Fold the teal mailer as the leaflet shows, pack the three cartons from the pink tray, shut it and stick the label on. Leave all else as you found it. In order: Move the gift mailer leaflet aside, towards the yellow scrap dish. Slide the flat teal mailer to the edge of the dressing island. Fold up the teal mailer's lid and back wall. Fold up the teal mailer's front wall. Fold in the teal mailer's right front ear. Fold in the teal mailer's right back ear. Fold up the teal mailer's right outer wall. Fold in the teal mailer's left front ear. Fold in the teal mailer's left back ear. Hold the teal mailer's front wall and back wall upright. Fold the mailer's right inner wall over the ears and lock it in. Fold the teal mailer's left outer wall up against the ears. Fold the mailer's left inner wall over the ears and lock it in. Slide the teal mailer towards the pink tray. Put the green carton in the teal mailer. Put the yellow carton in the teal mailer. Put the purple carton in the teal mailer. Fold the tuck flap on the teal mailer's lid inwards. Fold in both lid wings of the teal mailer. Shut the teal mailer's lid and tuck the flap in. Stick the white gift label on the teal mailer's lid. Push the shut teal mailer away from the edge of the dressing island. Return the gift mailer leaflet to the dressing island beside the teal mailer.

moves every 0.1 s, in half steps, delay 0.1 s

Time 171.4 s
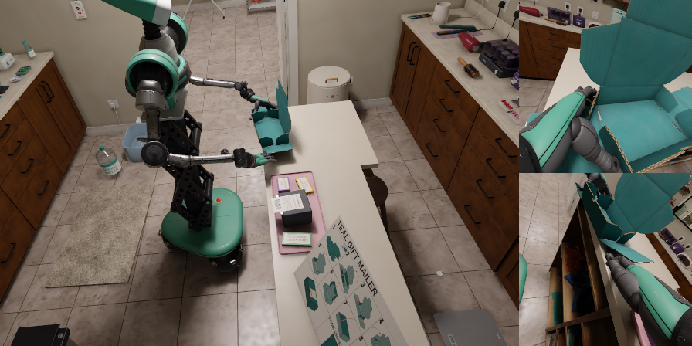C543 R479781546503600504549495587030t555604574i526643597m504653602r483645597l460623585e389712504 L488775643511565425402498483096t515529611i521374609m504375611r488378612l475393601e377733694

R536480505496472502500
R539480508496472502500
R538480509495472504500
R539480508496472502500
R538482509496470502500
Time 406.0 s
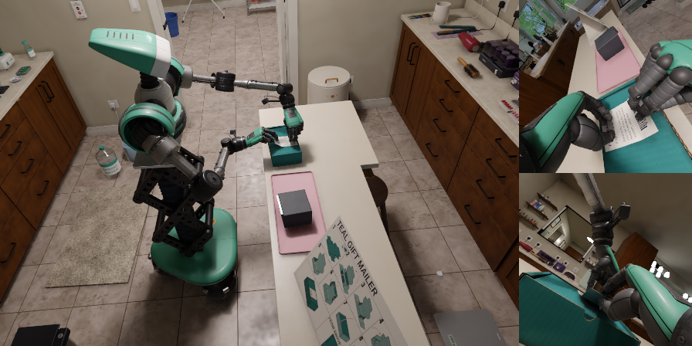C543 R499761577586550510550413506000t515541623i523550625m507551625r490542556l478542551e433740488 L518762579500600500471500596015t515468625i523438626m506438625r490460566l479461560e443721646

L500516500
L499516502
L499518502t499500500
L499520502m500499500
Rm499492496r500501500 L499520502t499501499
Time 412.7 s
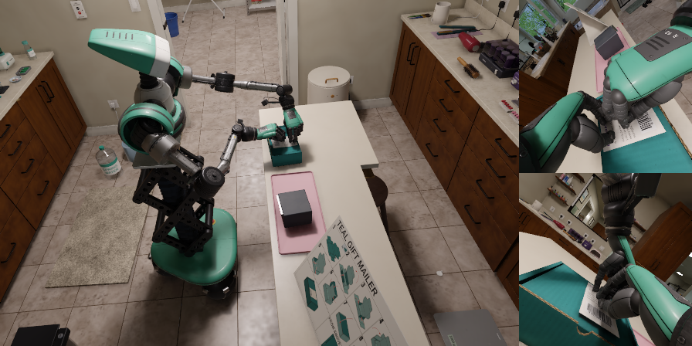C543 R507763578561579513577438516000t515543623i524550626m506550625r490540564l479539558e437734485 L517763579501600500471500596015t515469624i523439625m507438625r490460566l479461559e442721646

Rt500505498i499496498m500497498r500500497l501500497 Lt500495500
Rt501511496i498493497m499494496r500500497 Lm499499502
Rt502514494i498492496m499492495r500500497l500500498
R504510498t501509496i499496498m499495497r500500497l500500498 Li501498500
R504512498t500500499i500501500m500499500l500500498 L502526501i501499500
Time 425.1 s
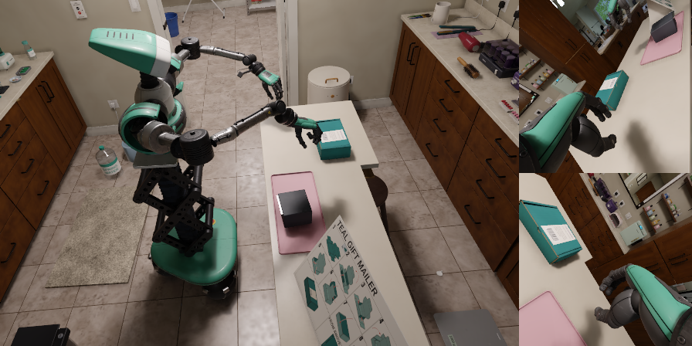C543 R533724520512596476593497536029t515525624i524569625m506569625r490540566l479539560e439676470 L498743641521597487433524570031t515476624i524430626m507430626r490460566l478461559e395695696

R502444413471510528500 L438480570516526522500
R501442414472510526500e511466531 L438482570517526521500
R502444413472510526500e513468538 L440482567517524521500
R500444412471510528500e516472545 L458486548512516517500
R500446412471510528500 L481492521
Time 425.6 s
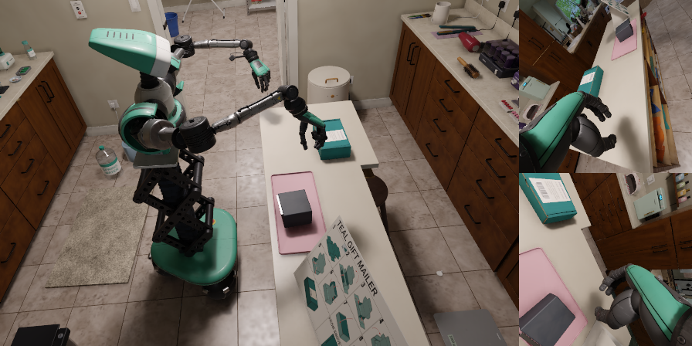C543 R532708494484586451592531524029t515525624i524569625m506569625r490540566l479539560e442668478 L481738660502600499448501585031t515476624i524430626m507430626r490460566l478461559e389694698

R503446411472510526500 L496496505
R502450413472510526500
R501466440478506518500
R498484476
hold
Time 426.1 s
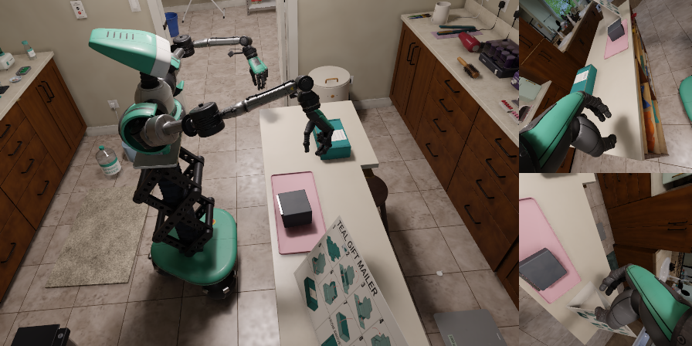C543 R532697477466571439586550511029t515525624i524569625m506569625r490540566l479539560e447667491 L481738660500600500448500586031t515476624i524430626m507430626r490460566l478461559e389694698

hold
R501500498
hold
Rt500499500i500501500
Rt500493502i500508502m500504501r500499503l500499500
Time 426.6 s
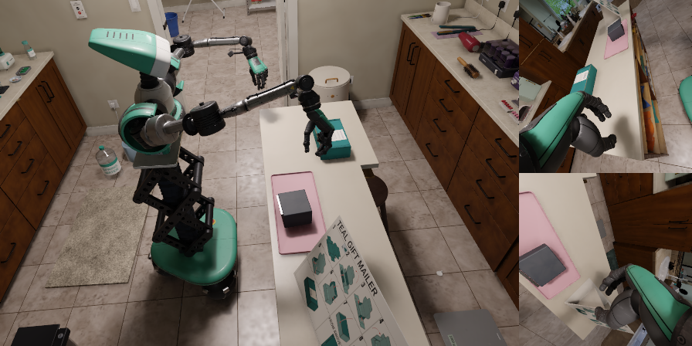C543 R532697477467571438586550511029t515525624i524569625m506569625r490540566l479539560e447667491 L481738660500600500448500586031t515476624i524430626m507430626r490460566l478461559e389694698

Rt500481502i499521502m499516502r500498518l501497510
Rt500471500i498527500m498525501r497520547l500505533
Rt500471497i497525498m498527500r496552552l496534547
Rt500480497m498522499r496566534l491563533
Ri499509498m499514498r500549509l495553512 L500500500
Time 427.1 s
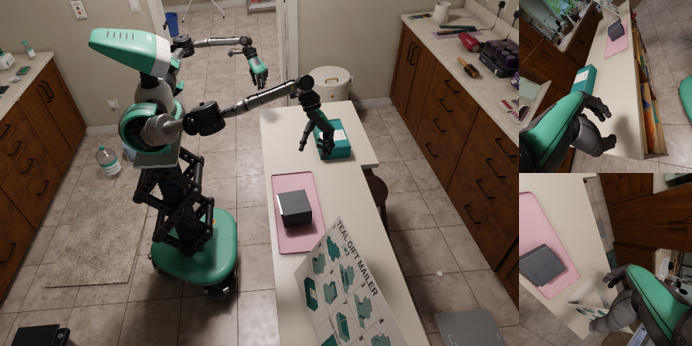C543 R532697477467571438586550511095t515491624i521602625m504600627r486584623l476570609e447667491 L481738660500600500448500586031t515476624i524430626m507430626r490460566l478461559e389694698

Rl497530496
Rr501507499l500512495
R498502499t500504501i500495501m500496500r500496500l499489503
R494510498t500509501i500488501m500490500r500489500l500491504
R491514498t500514501i500485501m500488500l500490504
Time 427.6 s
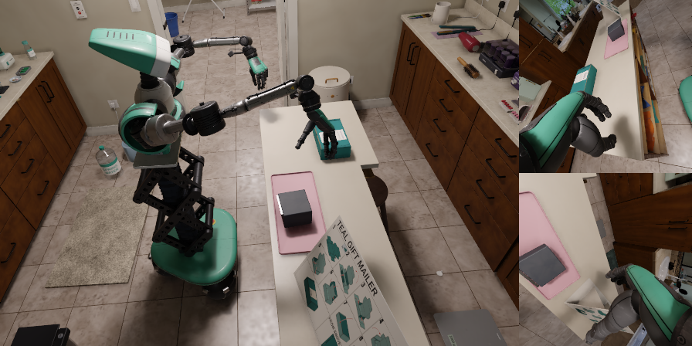C543 R531698477467571438586550511094t515492624i521599626m504602625r487600622l473589609e447667490 L481738660500600500448500586031t515476624i524430626m507430626r490460566l478461559e389694698

R493510499t500513501i500489500m500488500r500489500l500493500
Rt500512500i500489500m500488500r500489500l500490500
Rt500512500i500489500m500488500r500489500l500491499
Rt500510500i500489500m500488500r500489500l500491499
Rt500510500i500489500m500488500r500488500l500496500
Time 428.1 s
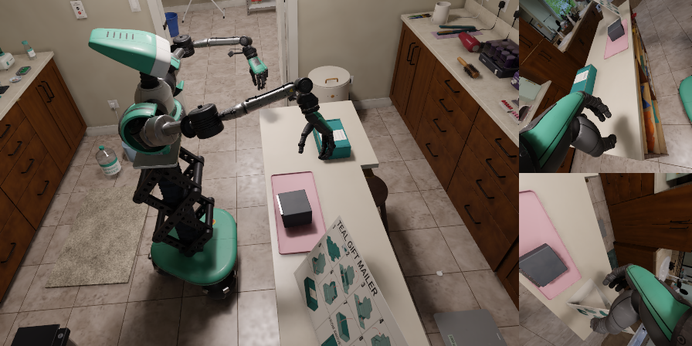C543 R530699477467571438586550511058t515510625i521582626m504584625r488585622l473578609e446667488 L481738660500600500448500586031t515476624i524430626m507430626r490460566l478461559e389694698

Rt500510500i500489500m500488500r500488500l500495500 B500499500
Rt500510500i500494500m500495500r500495500 B501495501
Rt500503500i500496500m500495500r500494500 B502487502
Rt500504500m500497500 B503478503
Rt501504499i500496499m500498499 B504469504
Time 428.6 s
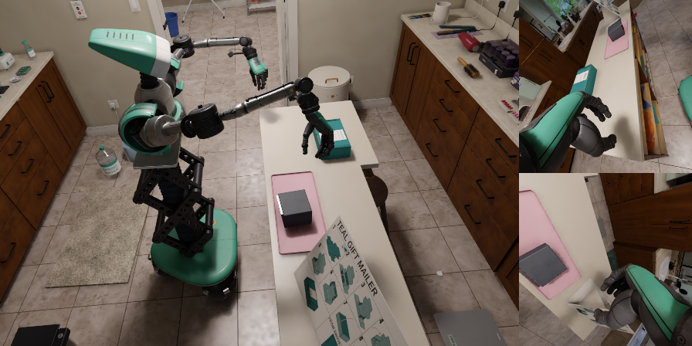C543 R531699475467571437586550511034t515522625i521570626m504571625r488571622l473572609e448667483 L481738658500600500448500585031t515476624i524430626m507430626r490460566l478461559e390694693

Rt500501500i500499500m500499500 B505462505
Rt500501500 B506455506
Rm500499500 B507448507
Rt500501500m500499500 B509442508
B509437508
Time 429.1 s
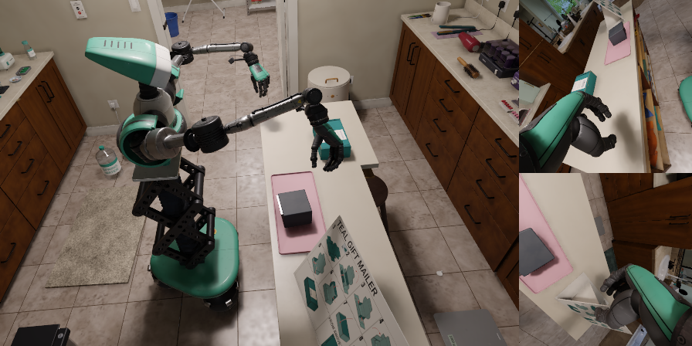C543 R538699453469571437586550513030t515524624i521569626m504569625r488569622l473572609e454667461 L484738635500600500446500584031t515476624i524430626m507430626r490460566l478461559e392694669

B509434509
B510430509
B511429510
B510428510
B510429510
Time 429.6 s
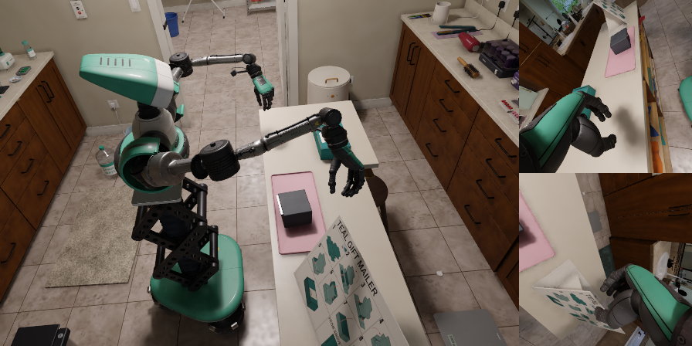C543 R549699426470571436585550516029t515525624i521569626m504569625r488569622l473572609e465667429 L488738606500600500443500582031t515476624i524430626m507430626r490460566l478461559e395694634

B510429509
B510432509
B509436508
B508441508
B507446507
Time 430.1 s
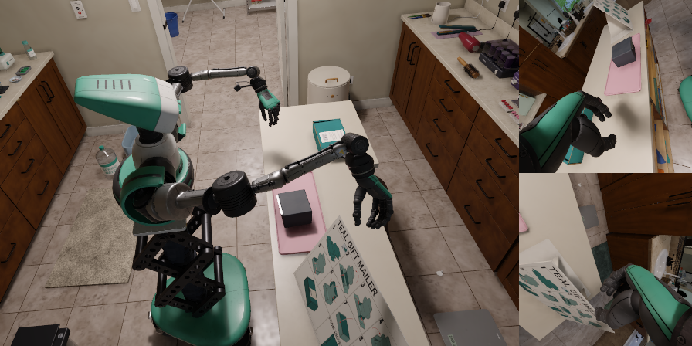C543 R561700394472571435585550519029t515525624i521569626m504569625r488569622l473572609e476667398 L495738572500600500441500580031t515476624i524430626m507430626r490460566l478461559e400694601

B507453506
B506460505
R499498504 B505467505
B503475503
B502484502
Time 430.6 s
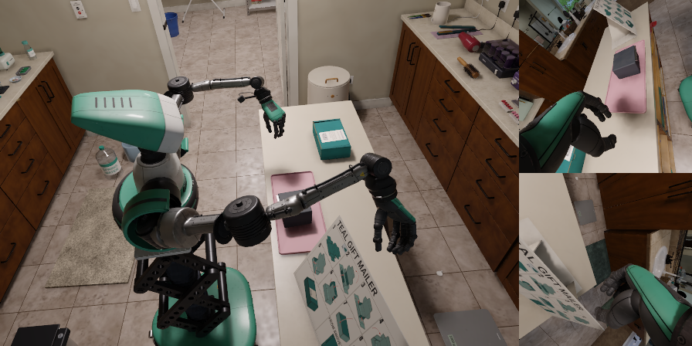C543 R569700378474571435584550520029t515525624i521569626m504569625r488569622l473572609e483667380 L499738555500600500439500579031t515476624i524430626m507430626r490460566l478461559e404694582

hold
hold
hold
hold
hold
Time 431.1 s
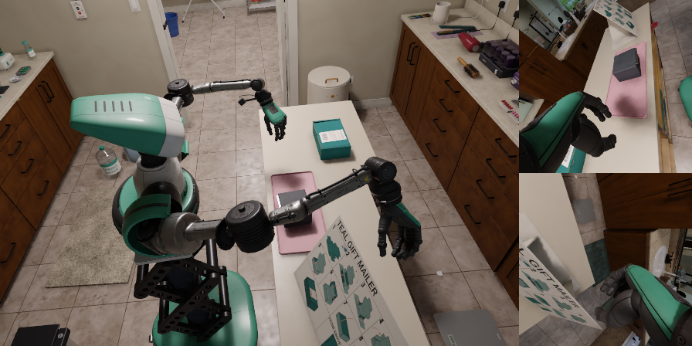C543 R569699378474571435584550520029t515525624i521569626m504569625r488569622l473572609e484667379 L499738555500600500439500579031t515476624i524430626m507430626r490460566l478461559e404694581

hold
hold
hold
hold
R488518496
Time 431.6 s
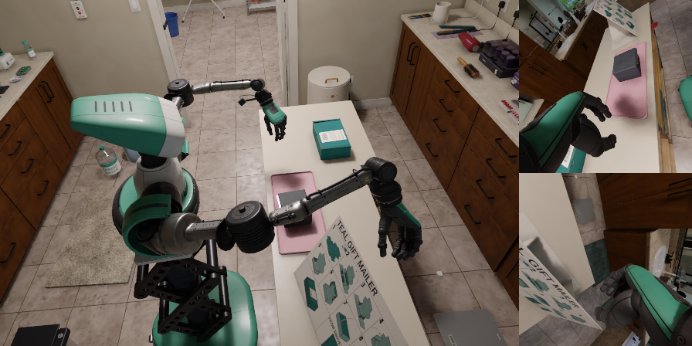C543 R569699377474571435584550520029t515525624i521569626m504569625r488569622l473572609e484667379 L499738554500600500439500579031t515476624i524430626m507430626r490460566l478461559e404694581

R476538489
R468548485500502500500
R467548487
R469548491
R471548492
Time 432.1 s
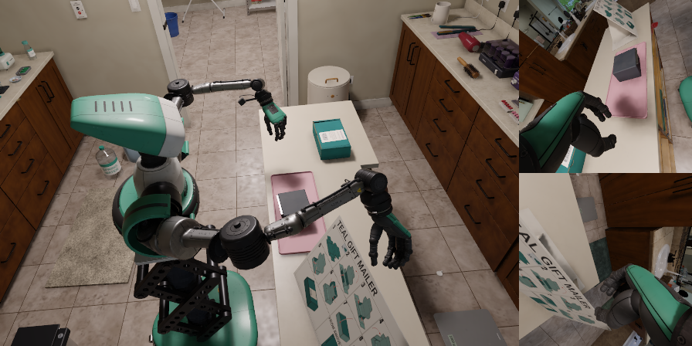C543 R562711375474571435585550520029t515525624i521569626m504569625r488569622l473572609e480670365 L499738554500600500439500579031t515476624i524430626m507430626r490460566l478461559e404694581

R472550494
R472550494e485512468
R475544493e487508475
R479536494
R484528495
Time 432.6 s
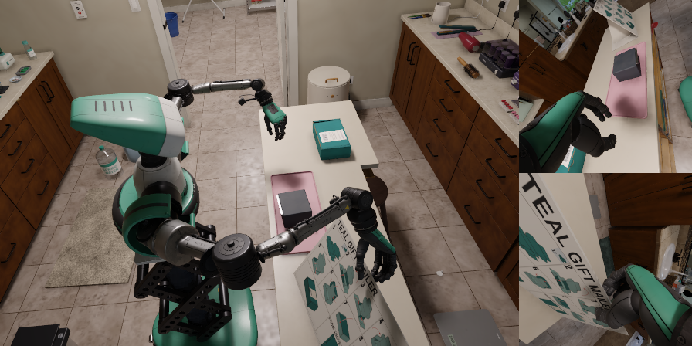C543 R555722373474571435585550520029t515525624i521569626m504569625r488569622l473572609e476673357 L499738554500600500439500579031t515476624i524430626m507430626r490460566l478461559e404693581

R488520499
R494510501
R498502499
hold
hold
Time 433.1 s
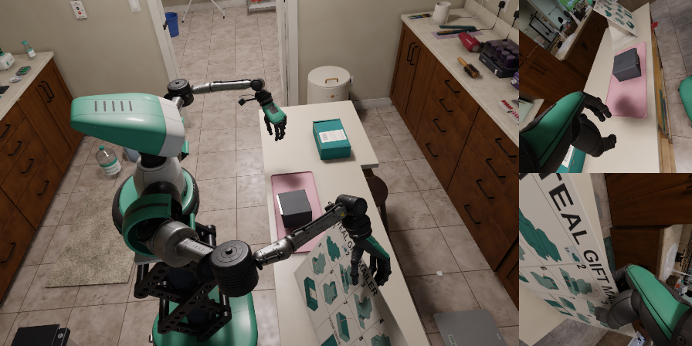C543 R554725373473571435584550520029t515525624i521569626m504569625r488569622l473572609e475674356 L499738554500600500439500579031t515476624i524430626m507430626r490460566l478461559e404693581

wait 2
Rt500505500i500494500m500495500r500494500l500495500
hold
Rt500505500i500494500m500495500r500494500l500495500
Rt500505500i500494500m500495500r500494499l500495500
Rt500504500i500494500m500495500r500494500l500495500
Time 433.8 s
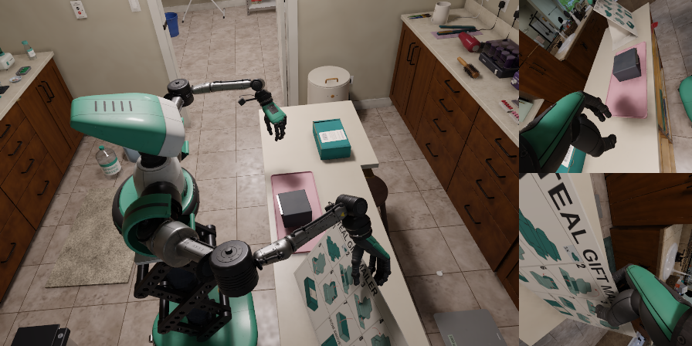C543 R554725373473571435584550520019t515530624i521562626m504564625r488563622l473567609e475674356 L499738554500600500439500579031t515476624i524430626m507430626r490460566l478461559e404693581

Rt500504500i500493500m500495500r500494500l500495500
Rt500505500i500493500m500495500r500495500l500495500
Rt500505500i500493500m500495500r500494500l500495500
Rt500505500m500495500r500495500l500495500
Rt500505500i500498499m500495500l500495500
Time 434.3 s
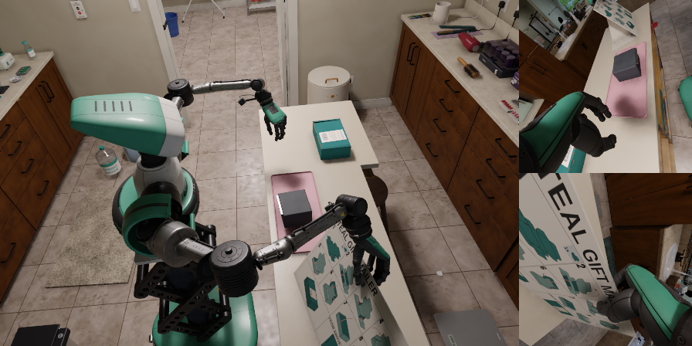C543 R554725373473571435584550520003t515537625i521553626m504556625r487554622l472558609e475674356 L499738554500600500439500579031t515476624i524430626m507430626r490460566l478461559e404693581

Rt500501500i500497499m500499500r500499499l500494500
Rt501514494i499489496m500498498r500497499l500493500
Rt503528487i498482493m500494496r501495498
Rt505536480i497477489m501491495r501494498l501497499
Rl502497499
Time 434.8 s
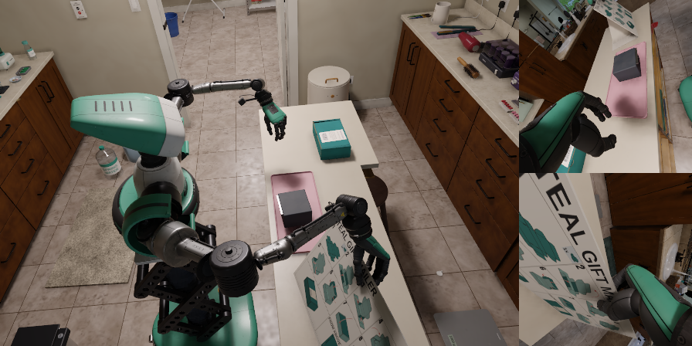C543 R554725373473571435584550520000t515539624i521551626m505552624r487551622l472551609e475674356 L499738554500600500439500579031t515476624i524430626m507430626r490460566l478461559e404693581

R500496500t505536480
R500488500l501498499
R499476502i497478489r501495497
R499464502t504535481i497477489l501498499
R499452502
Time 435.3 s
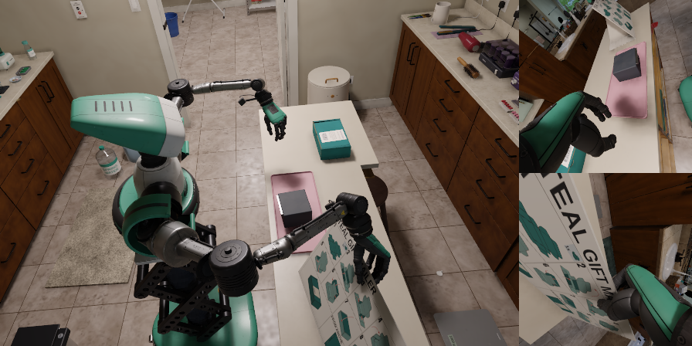C543 R554720373473571435584550520000t516540624i521552626m505551624r488550621l473549608e475673356 L499738554500600500439500579031t515476624i524430626m507430626r490460566l478461559e404693581

R500440500
R499430502i497476488m499494497r500498499
R499424502e498470516
R499424502e498466519
R497426500
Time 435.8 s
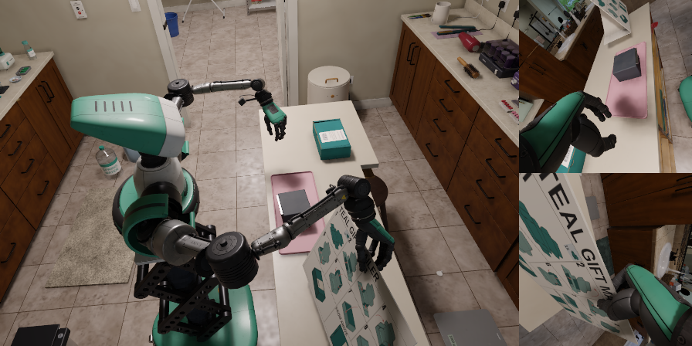C543 R554704373473571435584550520000t516540624i521552626m504551624r487550621l473549608e474667359 L499738554500600500439500579031t515476624i524430626m507430626r490460566l478461559e404694581

R499434502
R498446499
R500458500499500502500
R500468500
R499480502
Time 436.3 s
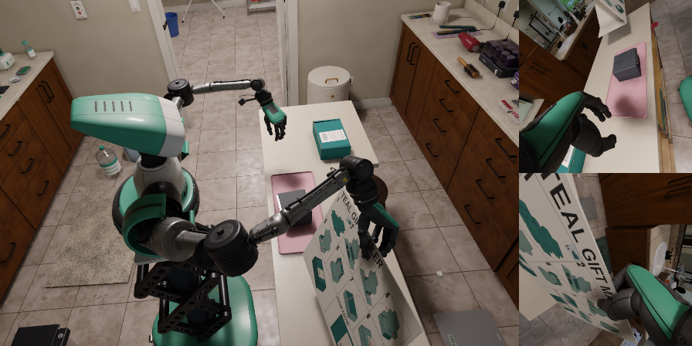C543 R554691373473571435584550520000t516540624i521552626m503551624r487550621l473549608e475663362 L499738554500600500439500579031t515476624i524430626m507430626r490460566l478461559e404694581

hold
hold
hold
hold
hold
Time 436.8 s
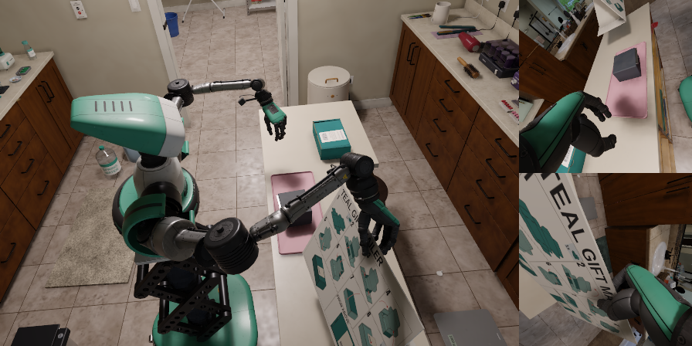C543 R554691373473571435584550520000t516540624i521552626m503551624r487550621l473549608e475663362 L499738554500600500439500579031t515476624i524430626m507430626r490460566l478461559e404694581

B500502500
B500506500
B500510500
B501515500
Rt503535481i497475488m501495498r500499500 B501520500
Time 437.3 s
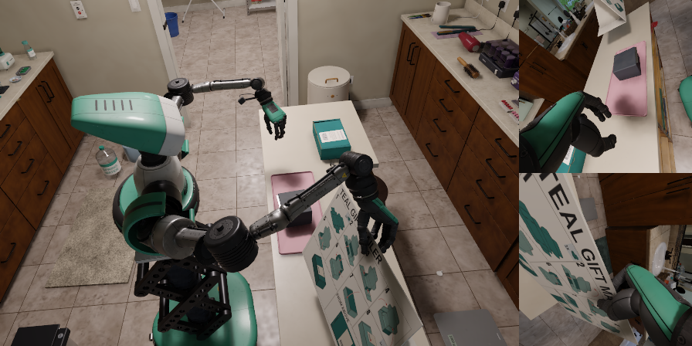C543 R553691377473571435584550520000t516540624i521552626m503551624r487550621l473549608e474663366 L498738558500600500439500579031t515476624i524430626m507430626r490460566l478461559e403694585

B501524500
B500528500
B501532500
Rt503535481r501497499 B501536500
B501540501
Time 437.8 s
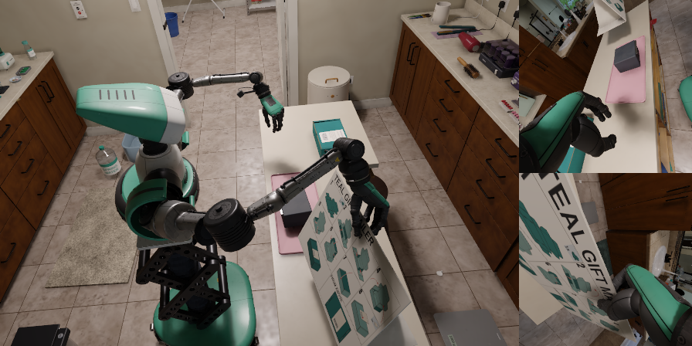C543 R551691393473571435584550520000t516540624i521552626m504551624r488550621l473549608e472663381 L496738574500600500439500579031t515476624i524430626m507430626r490460566l478461559e401694599

B501544501
B501547501
B501550500
B501553500
B502556500
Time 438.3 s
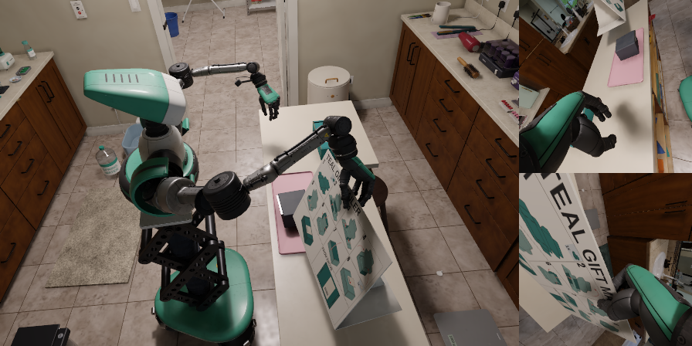C543 R547691419473571435584550520000t516540624i521552626m504551624r488550621l473549608e469663406 L492738600500600500439500579031t515476624i524430626m507430626r490460566l478461559e398694624

B502558501
B502560501
B501562501
B501564500
B502566500
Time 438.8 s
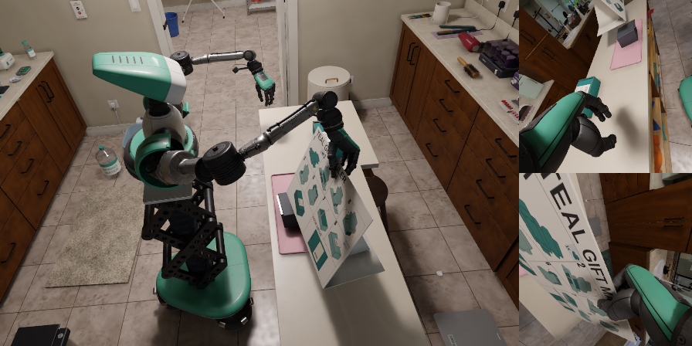C543 R544691447473571435584550520000t516540624i521552626m504551624r488550621l473549608e464663437 L488738629500600500439500579031t515476624i524430626m507430626r490460566l478461559e393694655

B502567500
B502567501
B502567501
B502567501
B501567500
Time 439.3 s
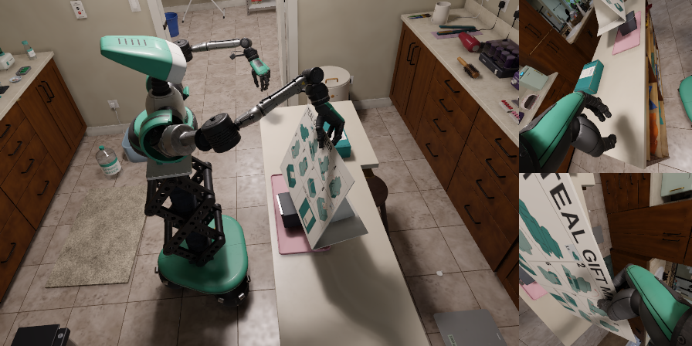C543 R539691482474571435584550520000t516540624i521552626m504551624r488550621l473549608e460663471 L483738663500600500438500579031t515476624i524430626m507430626r490460566l478461559e388694689

B501566500
B502566500
Rt502535481r500498499 B502565501
B502563501
B502561501
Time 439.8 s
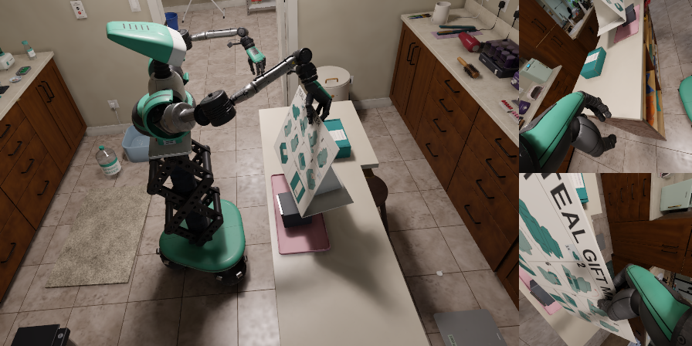C543 R534691516474571435584550520000t516540624i521552626m504551624r487550621l473549608e455663505 L478738697500600500438500579031t515476624i524430626m507430626r490460566l478461559e383694723

B502559500
B501557500
B501555500
B501552501
B501548501
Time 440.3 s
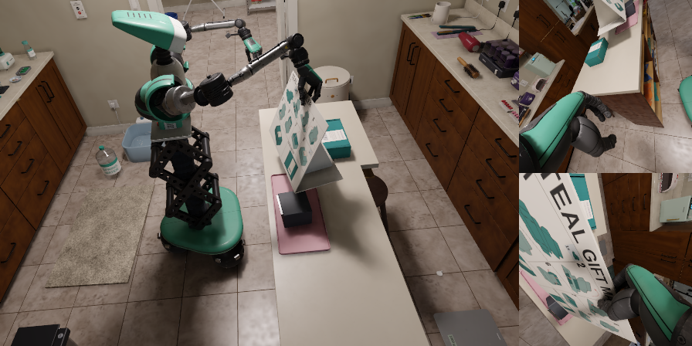C543 R530691545474571435584550520000t516540624i521551626m504551624r487550621l473549608e451663534 L474738726500600500438500579031t515476624i524430626m507430626r490460566l478461559e378694751

B501545500
B501542500
B501538500
B501534501
B501530500
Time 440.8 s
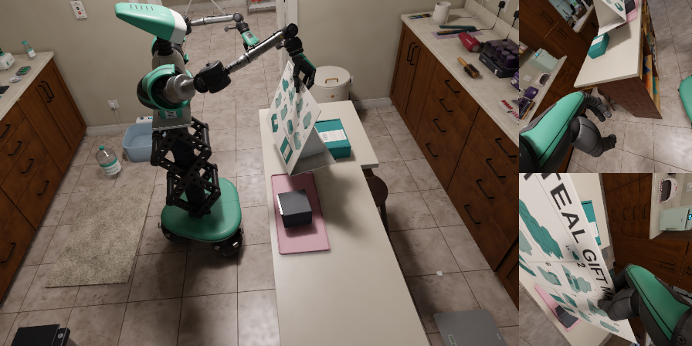C543 R526691568474571434584550521000t516539624i521551626m504551624r487550621l473549608e448663555 L470738748500600500438500578031t515476624i524430626m507430626r490460566l478461559e375694772

B501526500
B501521500
B501517500
B500513500
B500509500
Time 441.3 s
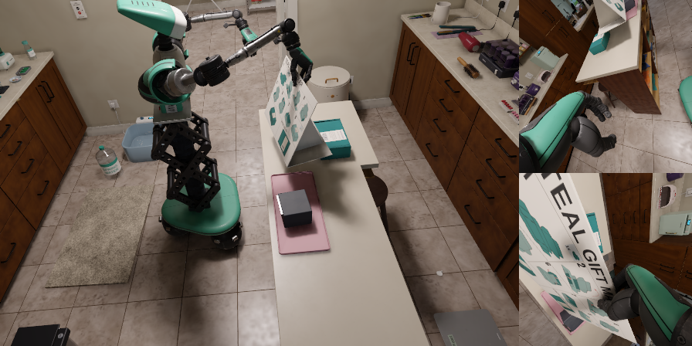C543 R525691577474571434584550521000t516539624i521551626m504551624r487550621l473549608e446663565 L469738758500600500438500578031t515476624i524430626m507430626r490460566l478461559e374694783

hold
hold
hold
hold
Rt501535481i497474487m500496498
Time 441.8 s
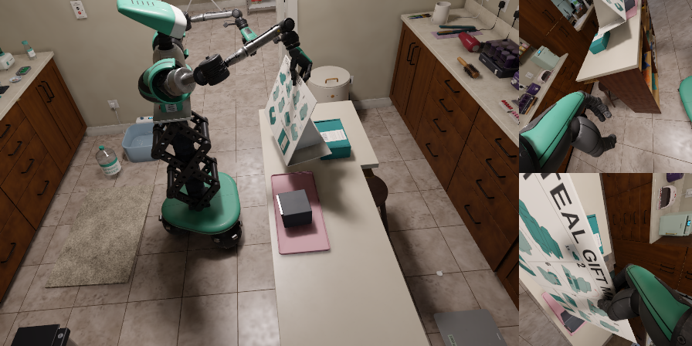C543 R525691577474571435584550521000t516539624i521551626m504551624r487550621l473549608e446663566 L469738758500600500438500579031t515476624i524430626m507430626r490460566l478461559e373694783

hold
hold
hold
hold
R491502531500504500500
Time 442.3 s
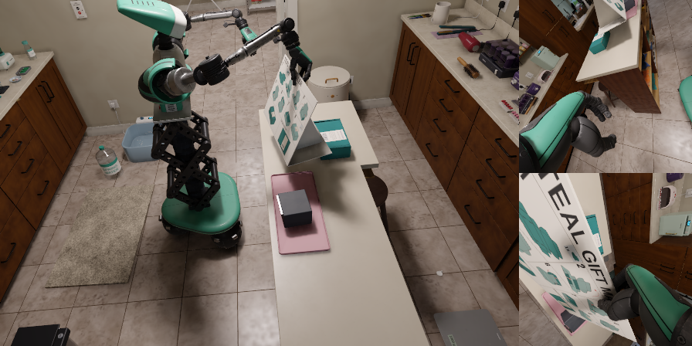C543 R525691577474571435584550520000t515539624i521551626m504551624r487550621l473549608e446663566 L469738758500600500438500579031t515476624i524430626m507430626r490460566l478461559e373694783

R484508566500508500500
R479510585502508501500
R479510585502510501500
R479516582502510501500e513494535
R480524578502510501500e513494535
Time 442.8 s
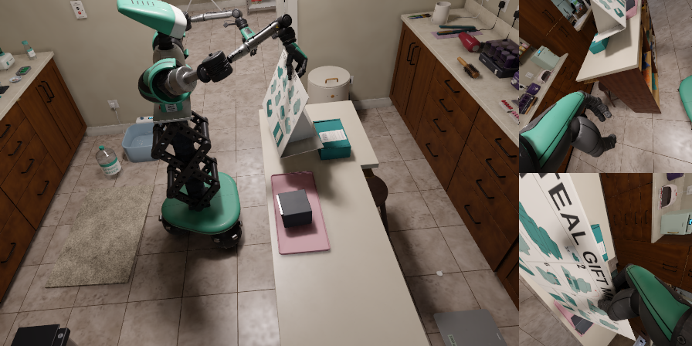C543 R520695598468572438586550514000t515539624i521551626m504551624r487550621l473549608e450662573 L469738758500600500438500579031t515476624i524430626m507430626r490460566l478461559e373694783

R481530574502508501500
R483538568500508500500
R487556553500506500500
R491568538502504501500
R495578519
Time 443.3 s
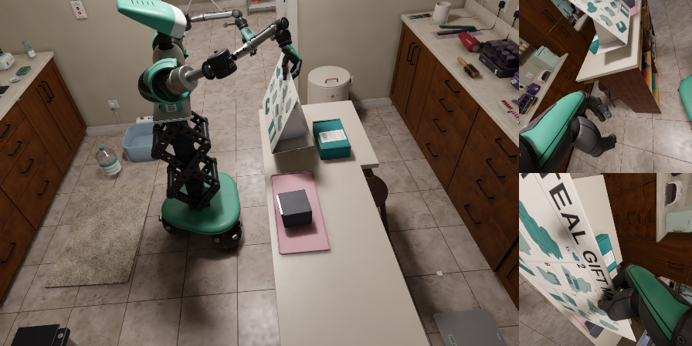C543 R517707612465572440586550510000t515539624i521551626m504551624r487550621l473549609e454665579 L469738758500600500438500578031t515476624i524430626m507430626r490460566l478461559e373693783

R498578506e510522497
R500560500
R500538500
R499522502
R500516500
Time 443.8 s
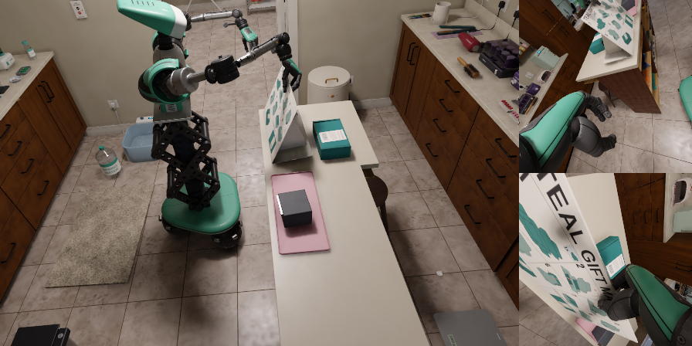C543 R517721613465572440586550510000t515539624i521551626m504551624r487550621l473549609e455669578 L469738758500600500438500579031t515476624i524430626m507430626r490460566l478461559e373694783

R504512501500502500500
R510512500
R516510499497502500500
R517510501497502500500
R519508502
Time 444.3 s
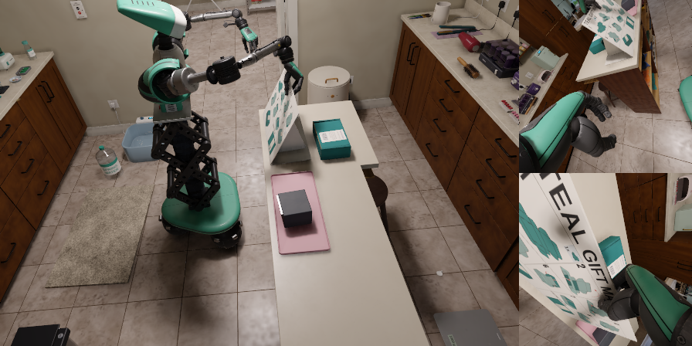C543 R519724613464571440586550508000t515539624i521551626m504552624r487551622l473550609e457671580 L469738758500600500438500578031t515476624i524430626m507430626r490460566l478461559e373694783

R518508504498502499500
R512504501
hold
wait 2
R498500499t501519492i499487495m500498499r500498499l501499500
Rt500499500i500501500m500499500r500499500l500499500
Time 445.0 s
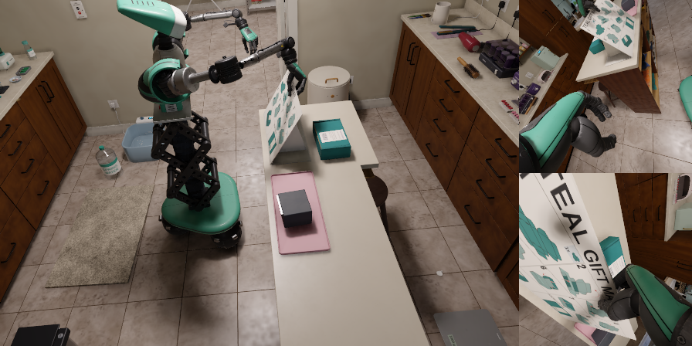C543 R522725613464571439586550507000t515539624i522551626m504552625r487551622l473551609e458672582 L469738758500600500438500578031t515476624i524430626m507430626r490460566l478461559e373693783

Rm500501500r500501500l500501500
Rt499499500i499502500m500502500r500502500l499502500
Ri500504501m500503500r500503500l500503500
Rt500499499i500504500m500504500r500504500l500504500
Rt500493499i500514499m500509500r500510500l499511500
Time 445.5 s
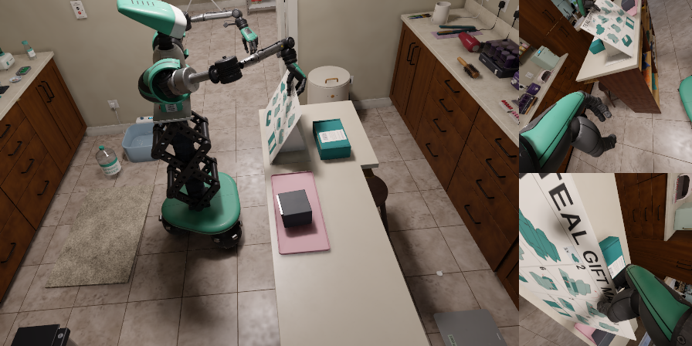C543 R522725613464571439586550507004t515535624i521552626m504555625r487555622l473554609e458672582 L469738758500600500438500578031t515476624i524430626m507430626r490460566l478461559e373694783

Rt500486499i500522498m500513500r501510499l499513500
Rt500484500i499522498m500514500r501513500l499514500
R500498500t500491501i500513500m500511501r500510500l500513500
Ri500503501r500509500l501509500
Rr500505500
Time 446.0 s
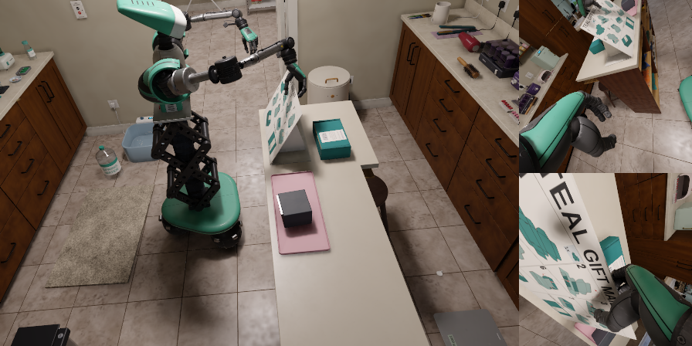C543 R522725613464571440586550507038t515520625i521574625m503572625r487572621l472574609e458672582 L469738758500600500438500579031t515476624i524430626m507430626r490460566l478461559e373694783

R504492501i500498500
R510480500
R519462502
R530446503
R535432504
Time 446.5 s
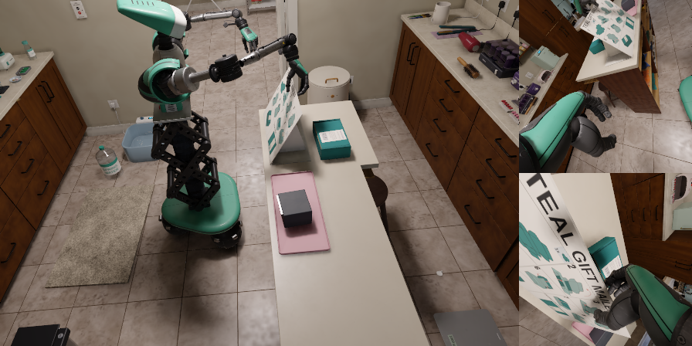C543 R527717613463571440586550507037t515520625i521573625m503572625r488573621l473575609e458671587 L469738758500600500438500578031t515476624i524430626m507430626r490460566l478461559e373694783

R530426503
R517424501
R504424495e492470527
R488430483e486466499
R474442462
